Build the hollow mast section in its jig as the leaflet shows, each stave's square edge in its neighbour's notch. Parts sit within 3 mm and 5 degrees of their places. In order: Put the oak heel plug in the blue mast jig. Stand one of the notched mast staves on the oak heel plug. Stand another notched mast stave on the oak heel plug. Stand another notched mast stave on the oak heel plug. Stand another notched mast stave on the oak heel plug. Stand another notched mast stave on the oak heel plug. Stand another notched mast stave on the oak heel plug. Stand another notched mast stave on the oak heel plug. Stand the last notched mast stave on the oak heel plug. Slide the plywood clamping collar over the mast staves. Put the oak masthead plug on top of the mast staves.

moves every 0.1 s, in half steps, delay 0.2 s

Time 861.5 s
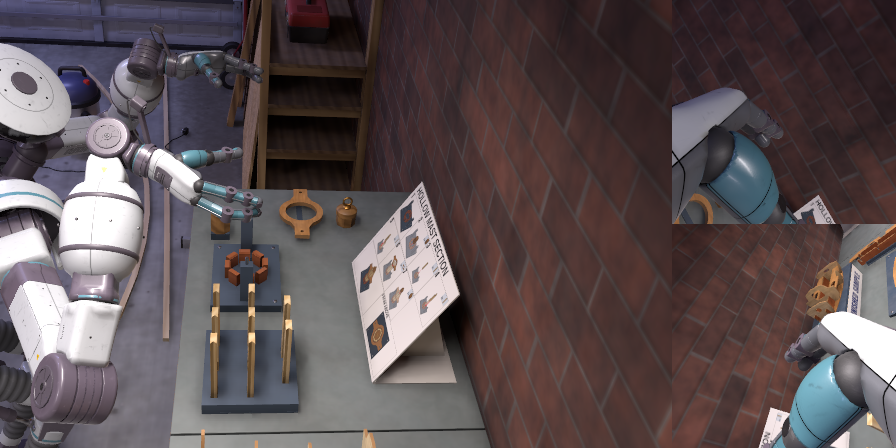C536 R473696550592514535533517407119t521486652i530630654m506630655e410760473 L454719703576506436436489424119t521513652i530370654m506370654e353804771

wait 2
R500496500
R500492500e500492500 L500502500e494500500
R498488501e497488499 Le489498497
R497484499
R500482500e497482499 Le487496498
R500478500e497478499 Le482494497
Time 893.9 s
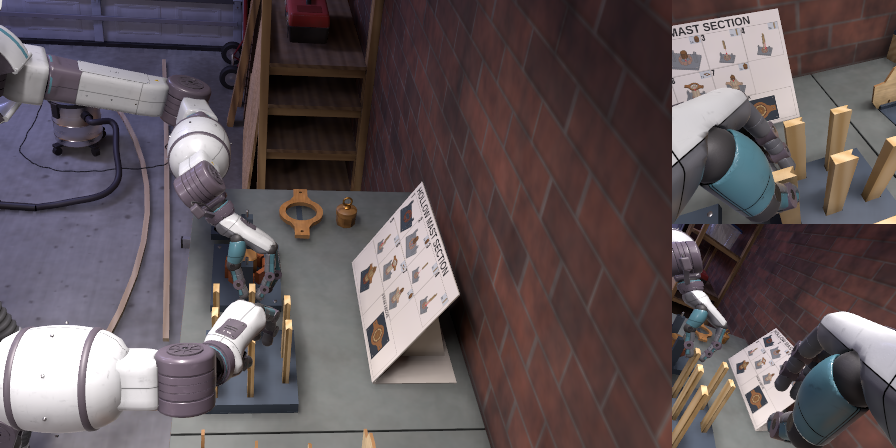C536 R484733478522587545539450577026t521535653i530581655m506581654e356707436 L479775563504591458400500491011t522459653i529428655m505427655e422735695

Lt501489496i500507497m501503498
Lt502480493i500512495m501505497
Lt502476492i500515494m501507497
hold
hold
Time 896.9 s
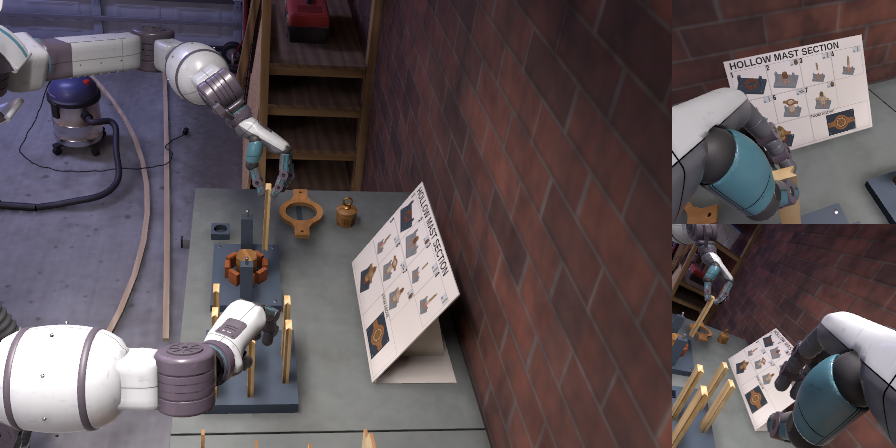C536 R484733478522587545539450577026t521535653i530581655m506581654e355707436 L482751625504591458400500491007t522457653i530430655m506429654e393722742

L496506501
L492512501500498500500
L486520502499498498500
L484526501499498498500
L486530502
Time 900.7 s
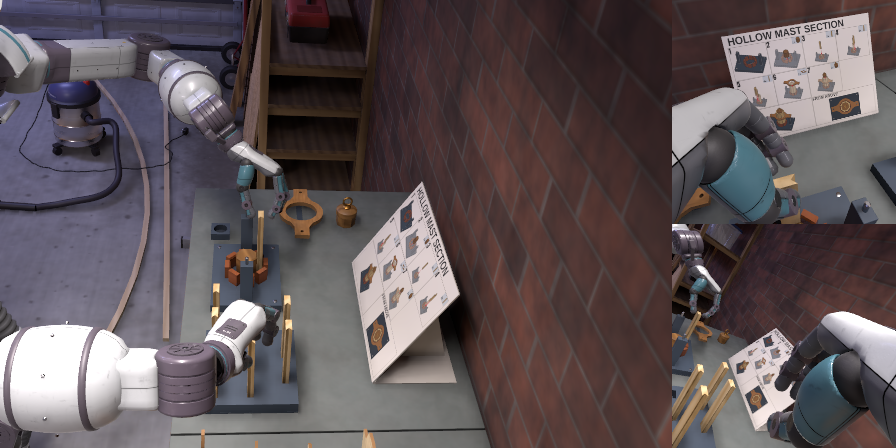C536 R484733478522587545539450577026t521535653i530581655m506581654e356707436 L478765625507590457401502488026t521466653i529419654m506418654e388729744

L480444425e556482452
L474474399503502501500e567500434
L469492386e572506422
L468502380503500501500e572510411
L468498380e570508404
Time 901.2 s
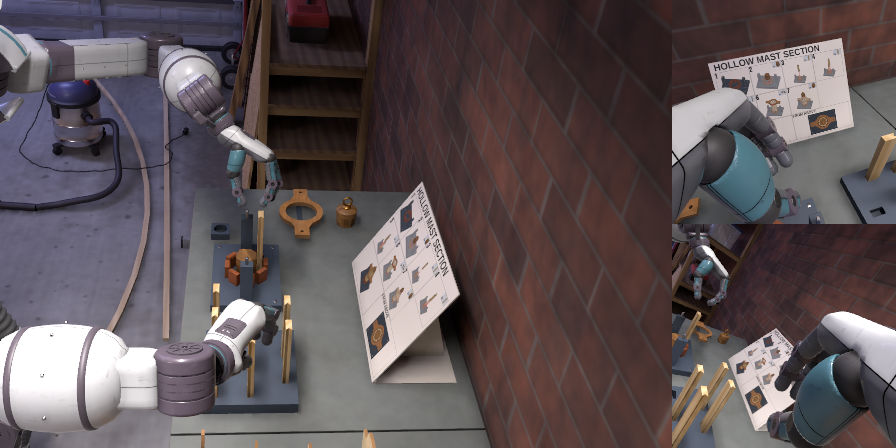C536 R484733478522587545539450577026t521535653i530581655m506581654e356707436 L473749608505591458401501489026t521466653i529419654m506418654e399722735

L466498381e566506399
L466506381503502501500e561508396
L469514384e553512397
L472530393e541518405
L478558425e523534434
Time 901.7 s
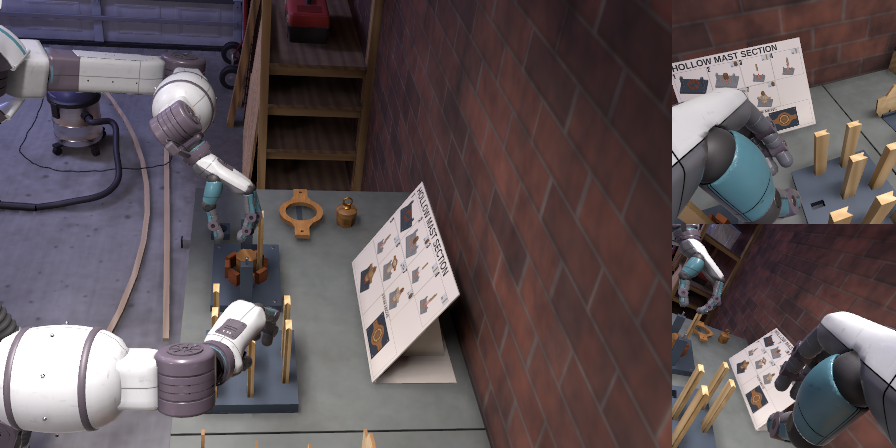C536 R484733478522587545539450578026t521535653i530581655m506581654e356707436 L464749575504591459400500490026t521466653i529419654m506418654e418725710

L486574458e503542465
L495584485e491548490
L499580498e485544501
L499566503
L500542500
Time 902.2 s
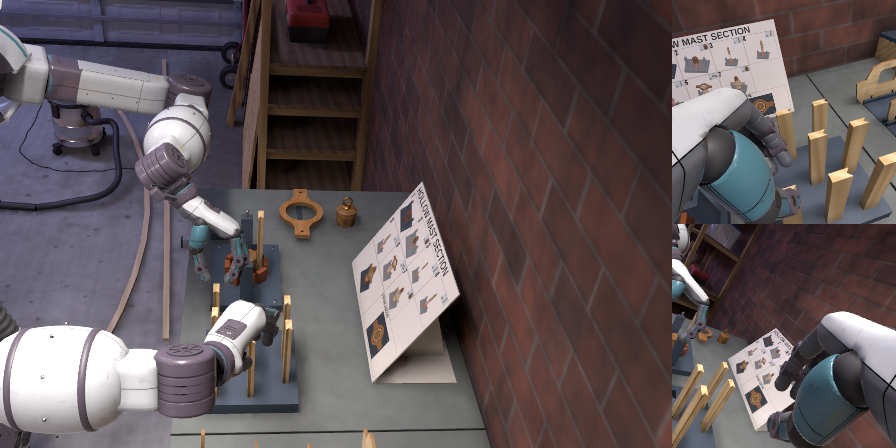C536 R484733478522587545539450577026t521535653i530581655m506581654e356707436 L460767561504591460400500490026t521466653i529419654m506418654e423733694

L500518500500500500500
hold
L500500500
hold
Lt500499500m500501500
Lt500495500i500503500m500504500
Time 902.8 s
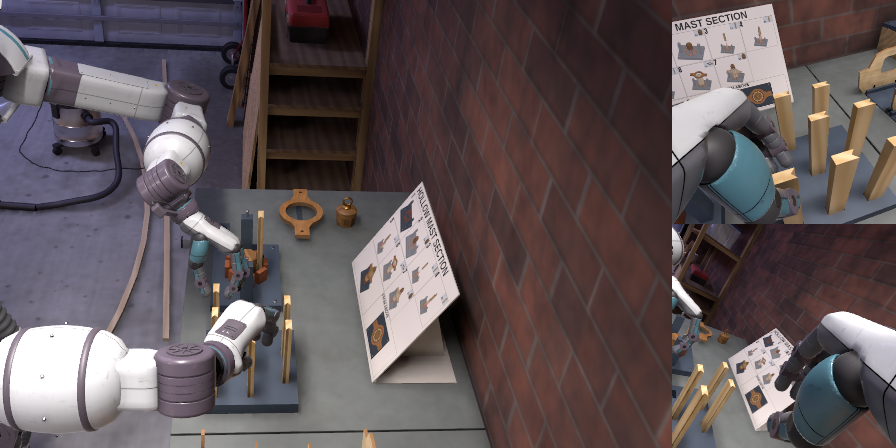C536 R484733478522587545539450577026t521535653i530581655m506581654e355707436 L460775561504591460400500490026t521466653i529419654m506418654e420739695

hold
Li500503500m500504500
Lt500497500i500503500m500505500
Lt500497500i500503500
Lt500497500i500503500m500505500
Lt500497500i500503500m500505500
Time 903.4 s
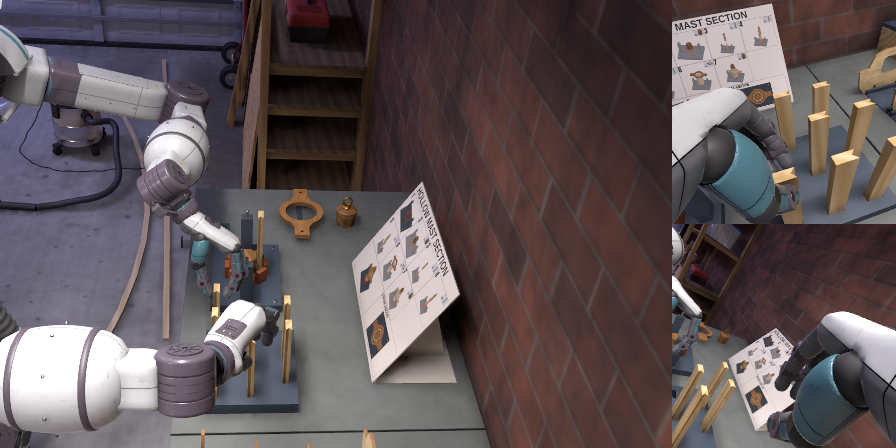C536 R484733478522587545539450577026t521535653i530581655m506581654e356707436 L460775561504591460400500490017t521461653i529422654m506424654e420739695

Lt500497500i500503500m500505500
Lt500501500i500504500m500499500
hold
Lt500499500i500499501m500501500
Lt501489498i500503499m500505499
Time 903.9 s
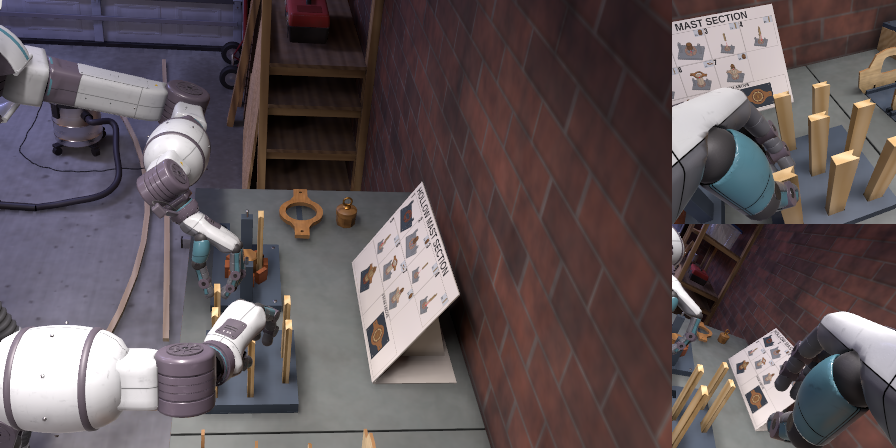C536 R484733478522587545539450577026t521535653i530581655m506581654e356707436 L460775561504591460400500490010t521459653i529427654m506429655e420739695

Lt502481494i500509496m500508497
Lt502476491i500514494m500509496
Lt502478492
Lt502478492i500514495m501509496
hold
hold
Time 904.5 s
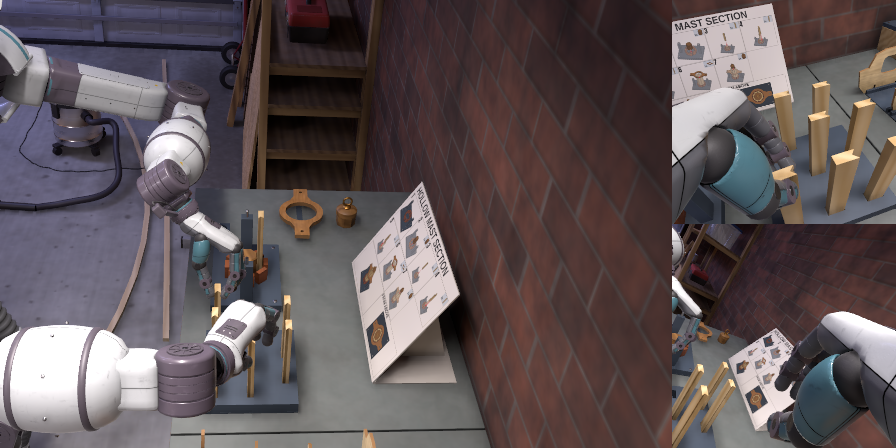C536 R484733478522587545539450577026t521535653i530581655m506581654e356707436 L460775561504591460400500490007t522456653i530428654m505429655e420739695

L500480500
L500454500e510472499
L500416500500504500500e516450499
L500388500500508500500e517436501
L500374500500518500500e515428508
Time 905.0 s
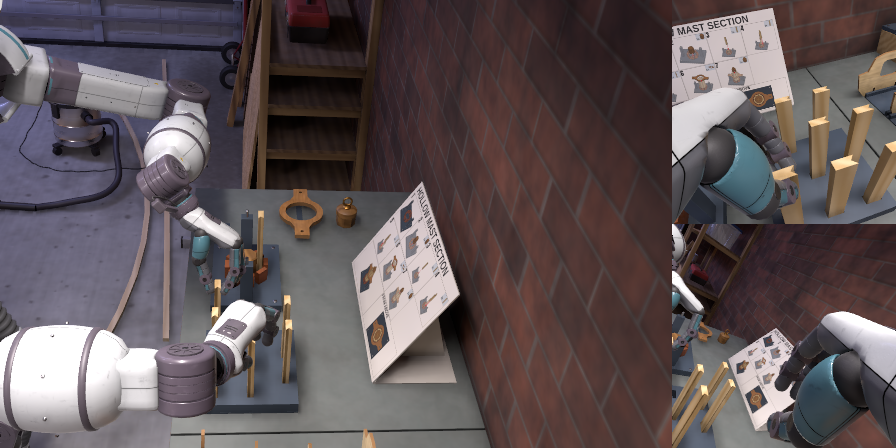C536 R484733478522587545539450577026t521535653i530581655m506581654e356707436 L460770561504591459400500490007t522456653i530428654m506429655e421737694

L503376503501526502500e509428516
L512392525501530502500e497442537
L523410551500534500500e482454561
L535448583498534501500e463480588
L546478609498534501500e449498601
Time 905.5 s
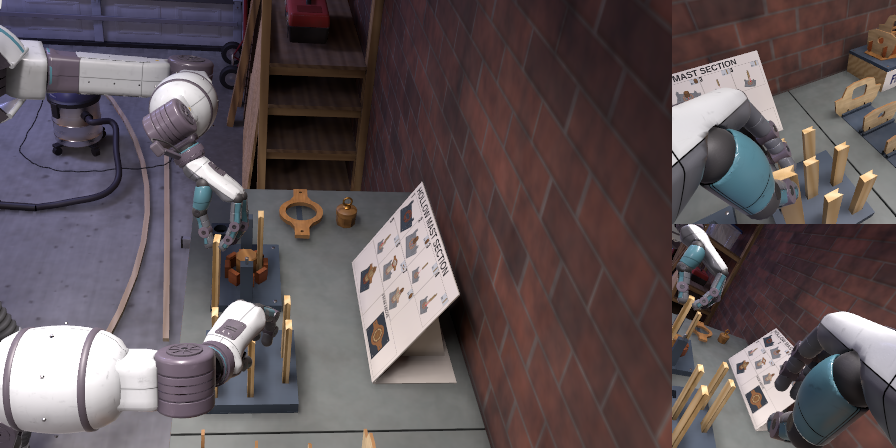C536 R484733478522587545539450577026t521535653i530581655m506581654e355707436 L461739563497592460400500508007t522456653i530428654m506429655e424719698

L548498623498534501500e440508599
L550500623498534501500e440508589
L550500621498534501500e446508574
L548506617499534503500e455510557
L542514598499532503500
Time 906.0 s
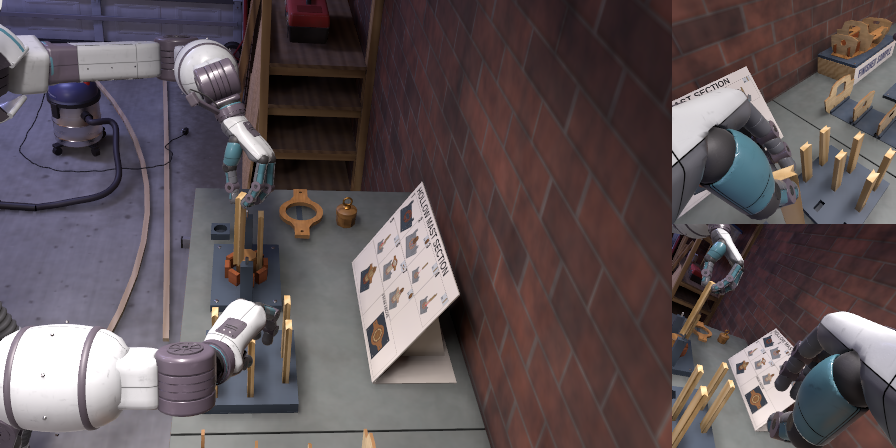C536 R484733479522587545539450577026t521535653i530581655m506581654e355707436 L471732590485592463408501539007t522456653i530428654m506429655e412717722

L532526574500528500500
L517562541500520500500
L506582513500510500500
L500576500
L500550500e495516504
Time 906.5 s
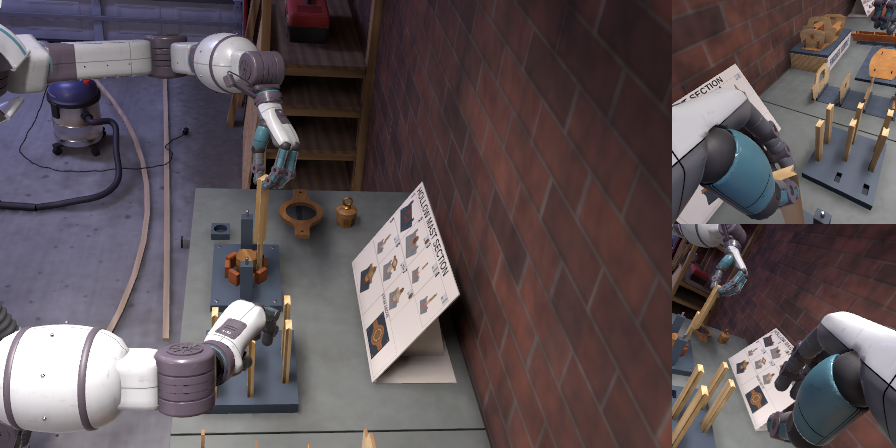C536 R484733478522587545539450577026t521535653i530581655m506581654e356707436 L480738613475591468422501562007t522456653i530428654m506429655e403722731

L500524500
L500508500500500500500
hold
hold
hold
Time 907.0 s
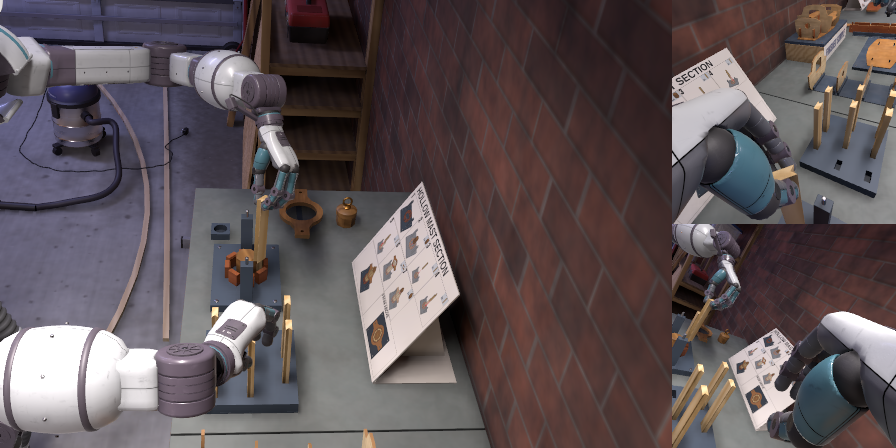C536 R484733478522587545539450577026t521535653i530581655m506581654e356707436 L480750613475591468423500563007t522456653i530428654m506429655e402727732

hold
L497504505
L493508511499502498500
L487514519499504496500
L487520525501504496500
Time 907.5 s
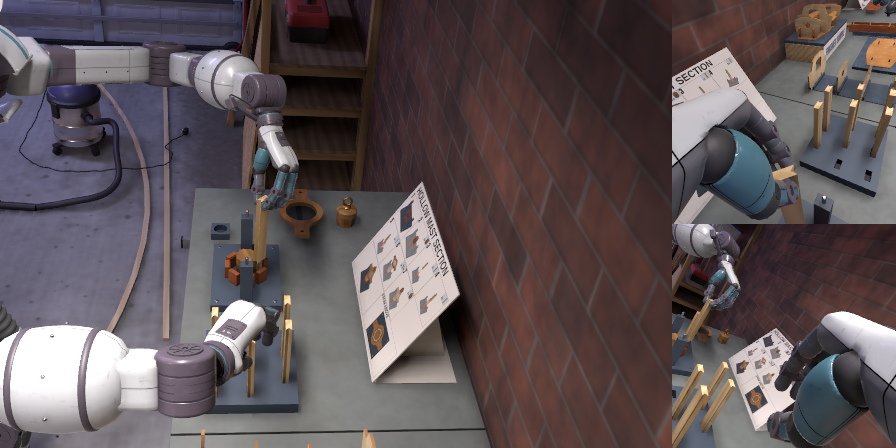C536 R484733478522587545539450577026t521535653i530581655m506581654e356707436 L480751614474591468423500563007t522456653i530428654m506429655e402727732

L490526522
L494532514500502500500i499513495m500510495
L497534509
L499536504
L500536500
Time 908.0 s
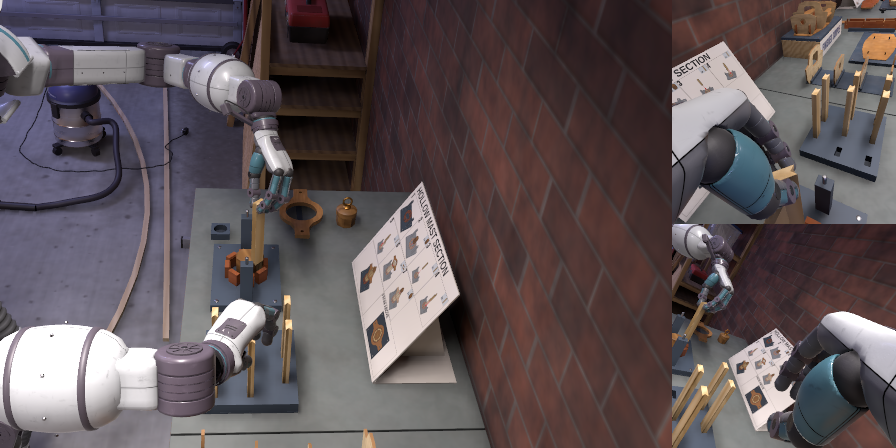C536 R484733478522587545539450577026t521535653i530581655m506581654e356707436 L477758619476592469424502565007t522456653i530428654m506429654e397730736

L500536500
L500536500e494508500
L500536500e494508502
L500526500
L498522501
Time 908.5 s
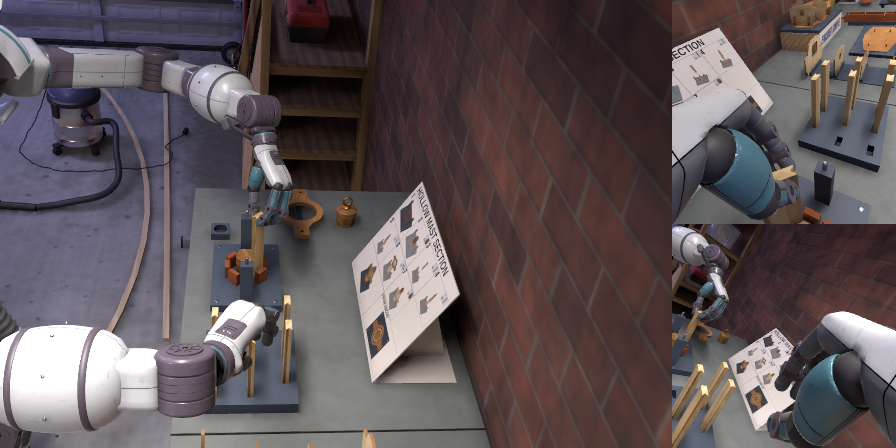C536 R484733478522587545539450577026t521535653i530581655m506581654e356707436 L477768619476592469425502566007t522456653i530428654m505429654e395734736

hold
hold
hold
L500504500t501489497i500507498m501505498
Lt500501500i500501500m500501500
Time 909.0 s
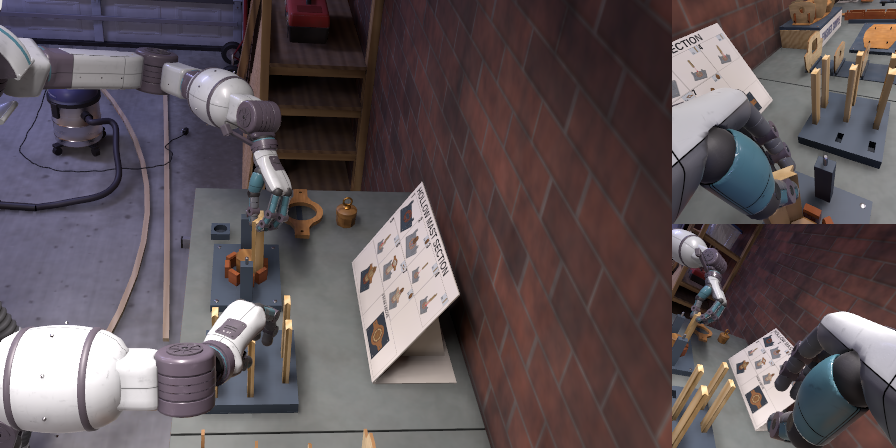C536 R484733478522587545539450577026t521535653i530581655m506581654e356707436 L477771619476592469425502566007t522456653i530428654m505429654e394735736

Li500499500m500499500
hold
Lt500500499i500499500m500499500
Li500499500m500499500
Lt500504500i500495500m500494500
Lt500508501i500491500m500490500
Lt499507501i500493500m500492500
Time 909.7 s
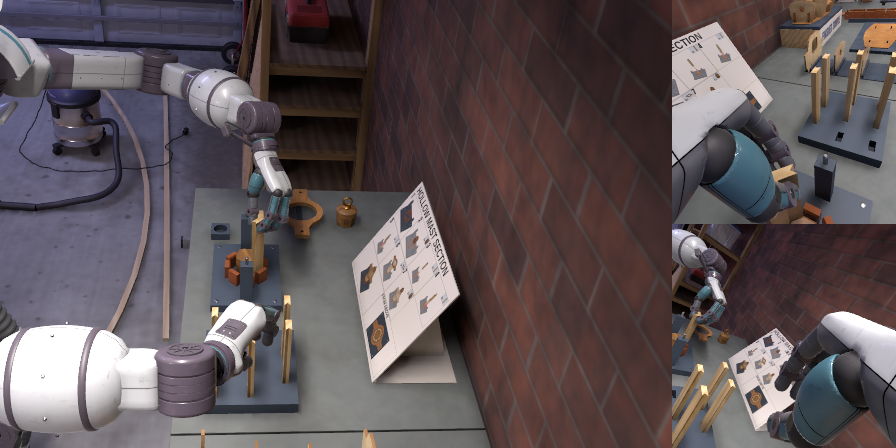C536 R484733478522587545539450577026t521535653i530581655m506581654e356707436 L477771619476592469425502566012t522459653i530426654m505427655e394735736

Lt499504500i500497500
hold
hold
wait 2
L500488500
L500468500
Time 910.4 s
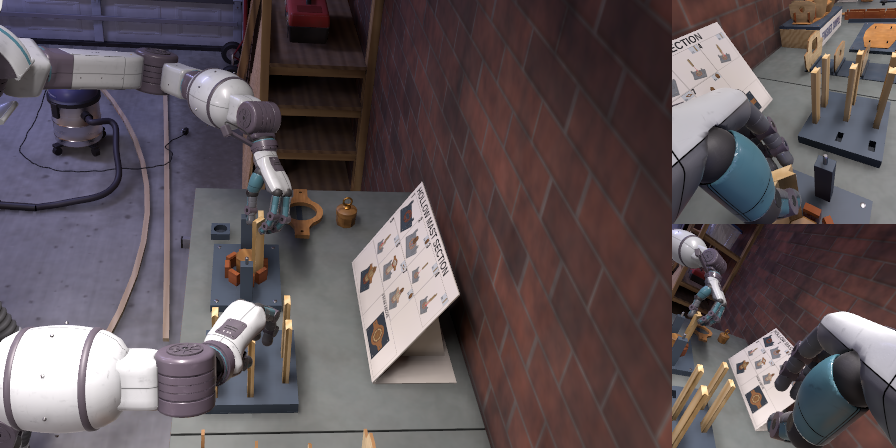C536 R484733478522587545539450577026t521535653i530581655m506581654e356707436 L477771619476592469425502566026t521466653i530419654m505419655e394735736

L502450493501498497500
L505440484505494496500
L511450455512486492500
L520476418523476486500
L529496388532468481500e583466412
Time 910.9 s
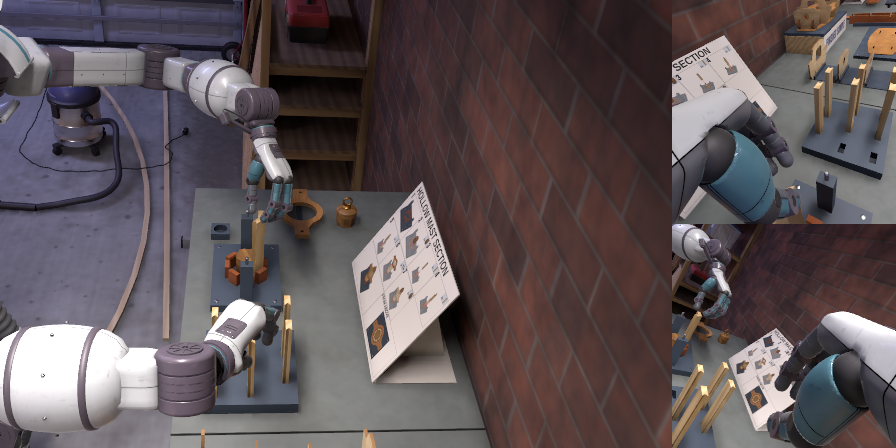C536 R484733478522587545539450577026t521535653i530581655m506581654e356707436 L478760617479593471422502563026t521466653i530419654m505419655e397732736

L535498373536462480500e596462381
L537496373537462479500e599462357
L534498378538464481500e591464340
L532502385537464486500e579452329
L532500391536466488500e567438323
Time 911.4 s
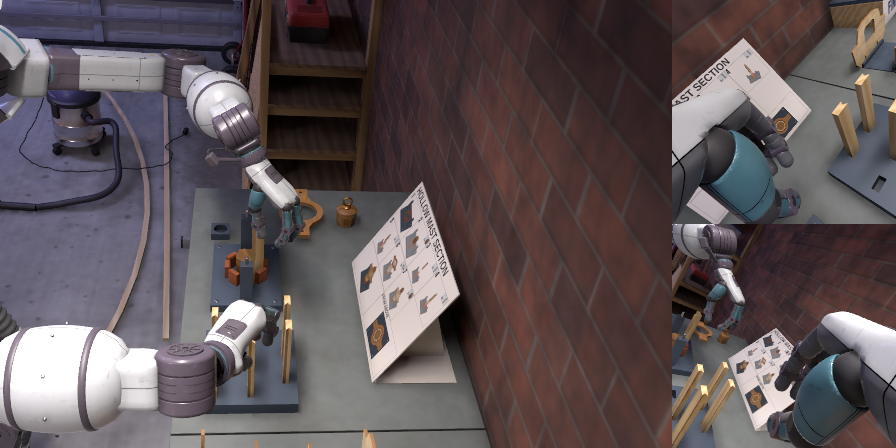C536 R484733478522587545539450577026t521535653i530581655m506581654e356707436 L487759588498600496407500536026t521466653i530419654m505419655e418723710

L531502393537468490500e550434318
L529518400536468495500e533448315
L529528409534470495500e514468315
L524538425532472496500e500492330
L514534451527478498500e492500370
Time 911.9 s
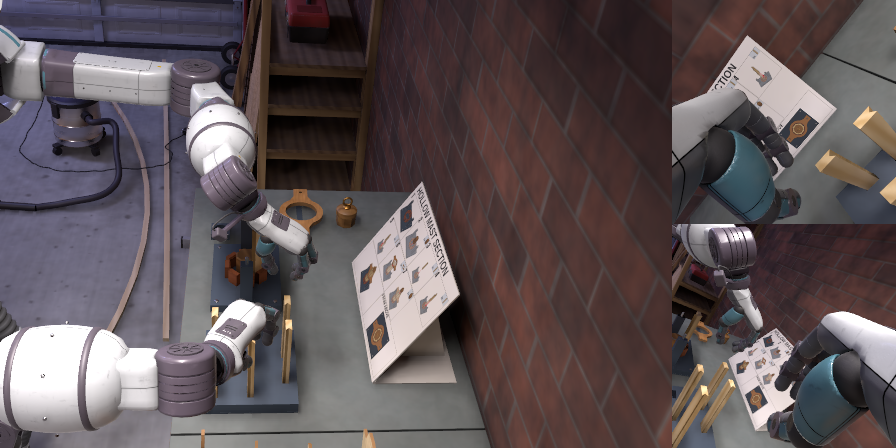C536 R484733478522587545539450577026t521535653i530581655m506581654e356707436 L496761562500596528400499506026t521466653i530419654m505419655e433709663

L505524477518484498500
L503510495510492497500
hold
hold
hold
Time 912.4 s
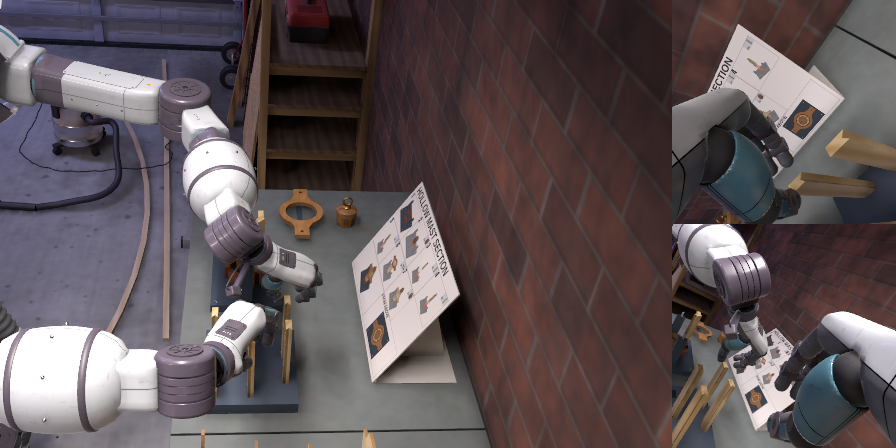C536 R484733478522587545539450577026t521535653i530581655m506581654e356707436 L498767553495590544401500490026t521466653i530419654m505419655e432708634

hold
hold
L501502497
hold
hold
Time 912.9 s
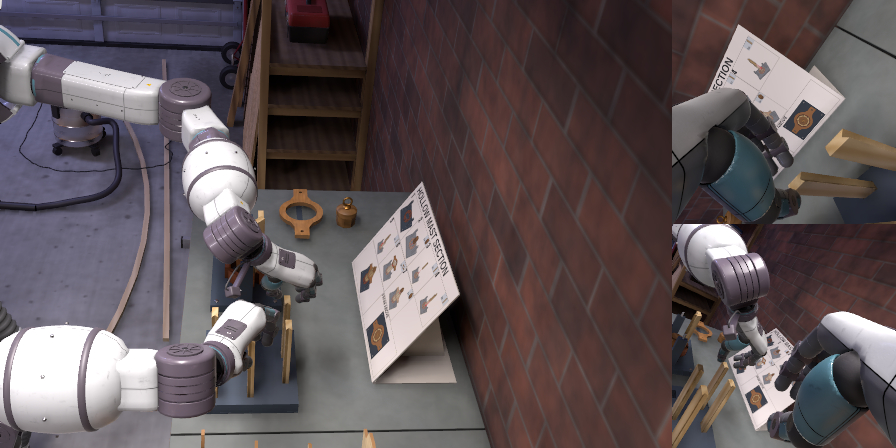C536 R484733478522587545539450577026t521535653i530581655m506581654e356707436 L498767553496590544400500490026t521466653i530419654m505419655e432708634

hold
L501508502
L501518504
L501530504
L501534502
L498530501
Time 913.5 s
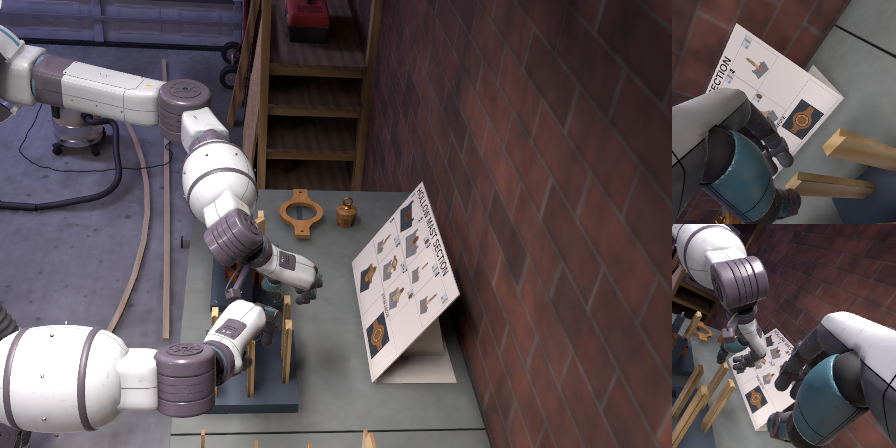C536 R484733478522587545539450577026t521535653i530581655m506581654e356707436 L499769553496590544400500490026t521466653i530419654m505419655e432709634

L498520501
hold
hold
hold
hold
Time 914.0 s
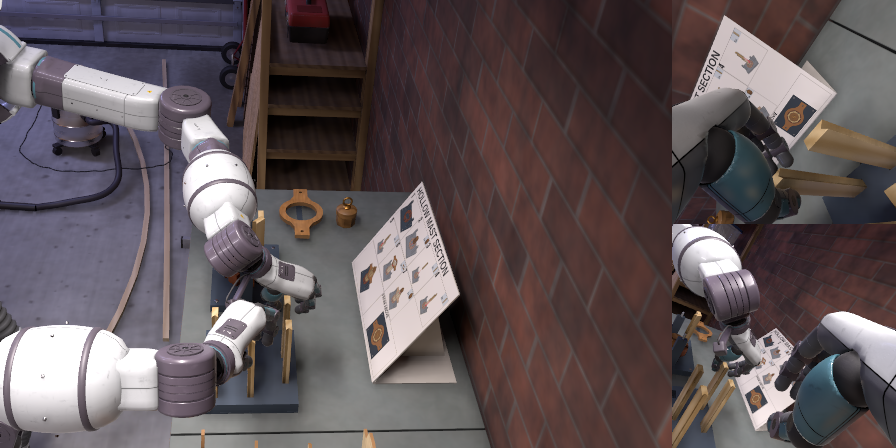C536 R484733478522587545539450577026t521535653i530581655m506581654e356707436 L499775554496590544400500490026t521466653i530419654m505419655e432713634

hold
L501500502
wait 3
Lt500497500i500502500m500504500
Lt500496500i500504500m500505500
Lm500505500
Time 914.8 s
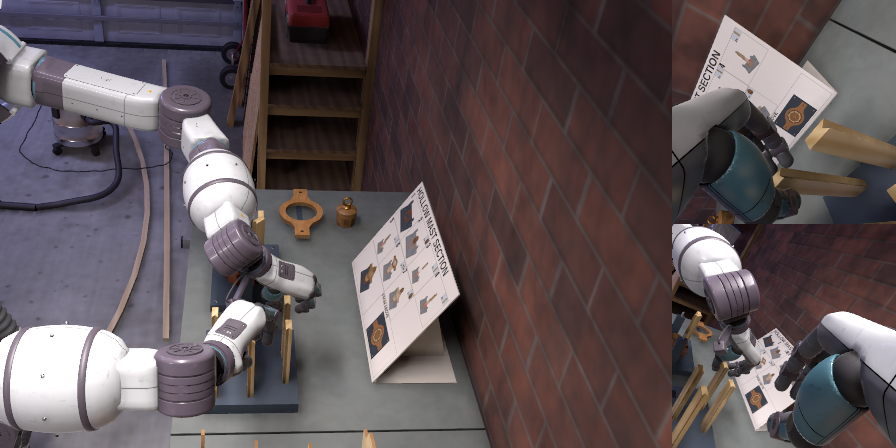C536 R484733478522587545539450577026t521535653i530581655m506581654e356707436 L499775554496590544400500490026t521466653i530419654m505419655e432713634

Lt500496500i500504500m500505500
Li500504500m500505500
Lt500497500i500504500m500505500
Lt500497500i500504500m500505500
Lt500496500i500504500m500506500
